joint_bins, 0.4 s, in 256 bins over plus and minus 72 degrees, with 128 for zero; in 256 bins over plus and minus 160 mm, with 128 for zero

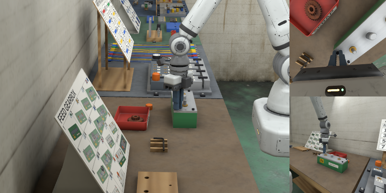R joints -6 19 129 0 32 41, 449 39 82, -1 0 -100, -58 -81 1, 8. Torso joints 525. Base. Camera 408 1660 672, 9 -94 -33, -99 -10 1

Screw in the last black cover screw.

128 128 128 129 128 218 1 128 128 128 128
